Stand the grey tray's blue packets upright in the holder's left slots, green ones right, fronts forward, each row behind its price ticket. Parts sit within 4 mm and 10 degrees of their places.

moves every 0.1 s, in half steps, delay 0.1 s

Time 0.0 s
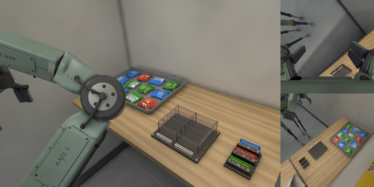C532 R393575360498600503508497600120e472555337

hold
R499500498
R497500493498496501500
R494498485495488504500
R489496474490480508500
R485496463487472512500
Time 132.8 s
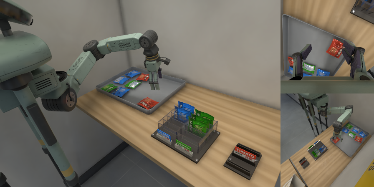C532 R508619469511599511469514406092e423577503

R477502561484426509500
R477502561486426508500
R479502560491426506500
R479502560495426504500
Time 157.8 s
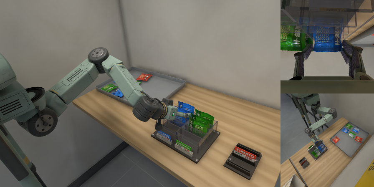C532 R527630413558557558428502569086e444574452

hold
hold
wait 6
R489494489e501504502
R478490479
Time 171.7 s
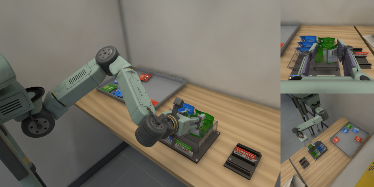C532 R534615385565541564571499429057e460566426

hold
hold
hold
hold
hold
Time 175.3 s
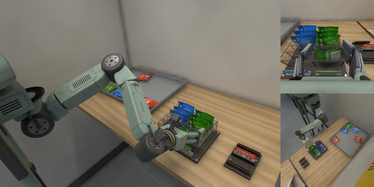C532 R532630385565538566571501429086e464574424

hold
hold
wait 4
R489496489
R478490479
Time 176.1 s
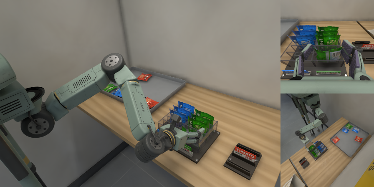C532 R531630384565538566571501429086e464574424

R474488474
R477488475499500503500
R484484483490500513500
R491480489479500522500
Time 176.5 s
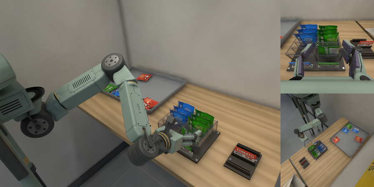C532 R527627380565540565571501429086e465573422

R494478496472500527500
R494478496467498526500
R496478495457486517500
R496478495448470506460e489510526
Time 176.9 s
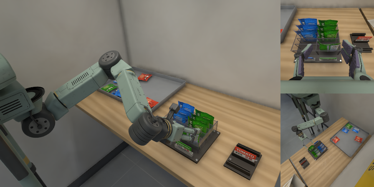C532 R525623378554564555572499430086e462572428

R499478498446456500460e486492519
R503478503443448497460e488496518
R509482505444444499463
R513490512447440502500e493512516
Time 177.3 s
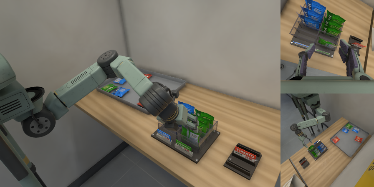C532 R526618378539583540589477462069e459572433

R517496515453438506500e493500509
R517496515454434508500
R516500513457434511500
R517506515460434514500e501506502
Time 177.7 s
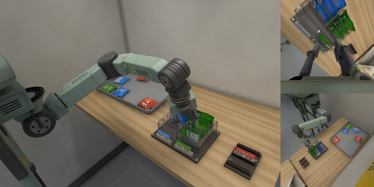C532 R529617381519596521596477515043e458574435

R514508514464434519500e501500497
R512510513470436521500e504500494
R509518505480448515500e500490494
R504520498493464505500e481432486
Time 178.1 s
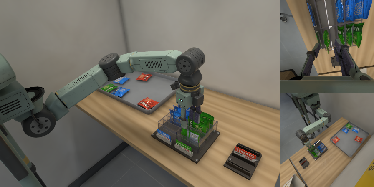C532 R532619384500600501580499560043e459576435

R500522500500478500500e474416483
R500524504e484454492
R502536504e494494502
R501538502500500500500e500504504
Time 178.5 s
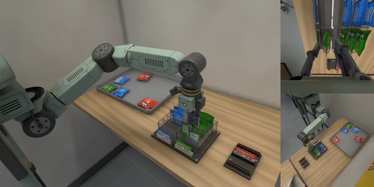C532 R532624384499600500571500571043e456565432

R497530499e499504503
R499520498500500500464e500502500
R500512500
hold
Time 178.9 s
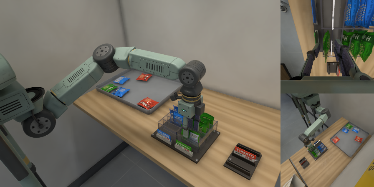C532 R532630384499600500571501571038e456565432

hold
hold
hold
hold
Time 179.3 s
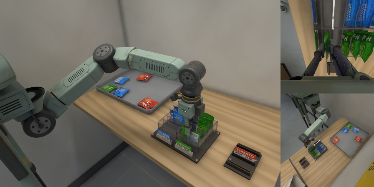C532 R532630384499600500571501571009e456565432

R500500500
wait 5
R499500498
hold
hold
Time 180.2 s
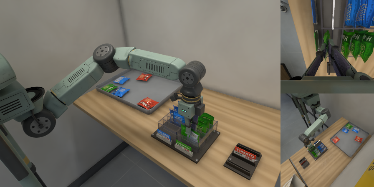C532 R532630384499600500571501571005e456565432

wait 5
R500494500
R500484500
R500462500
R500442500
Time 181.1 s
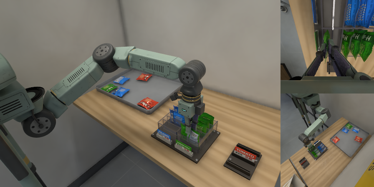C532 R532629384499600500571501571005e456565432

R500430500e496488495
R500434500500502500500e498494496
R501456502500510500500e501498497
R500478500500524500500
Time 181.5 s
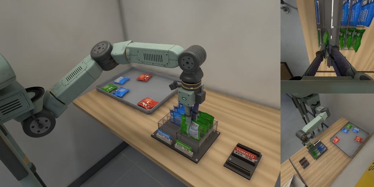C532 R532616384499600500571500570005e455562431

R500492500500550500500
R500498500500574500500
R500500500500590500500
R500502500500600500500
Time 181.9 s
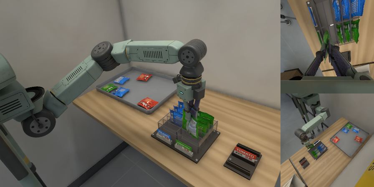C532 R532613384500600500590500543005e456563431

R500500500500604500500
R501500502500604500500
R500500500500604500500
R500500500500604500500
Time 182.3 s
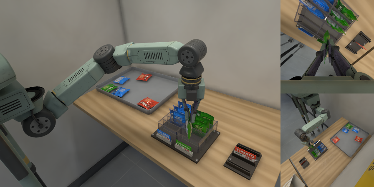C532 R532613384500600501596500472005e457566432

R499500498500604500500
R500502500500606500500
R500500500500606500500
R501500502500602500500e501506502
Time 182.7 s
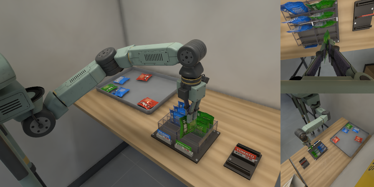C532 R532613384500600501550500413005e458570433

R500500500500602500500
R500500500500602500500
R500500500500596500500
R500500500500590500500
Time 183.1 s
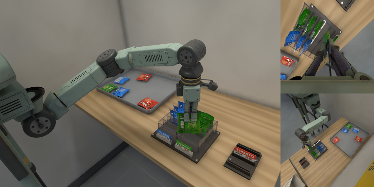C532 R532613384501600501471501404005e459572433

R500500500498572501500
R500500500500552500500
R500500500500526500500
hold
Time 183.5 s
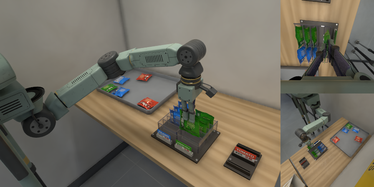C532 R532613384501600500432500426005e459574434

hold
R500500500500500500500
hold
hold
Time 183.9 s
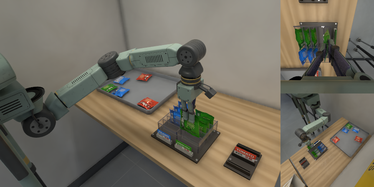C532 R532613384501600500429500429005e459574434

hold
hold
hold
hold
hold
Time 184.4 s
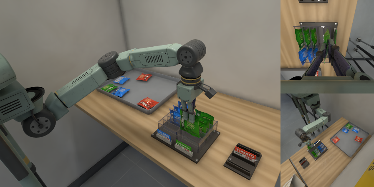C532 R532613384501600500429500429005e459574434

hold
hold
hold
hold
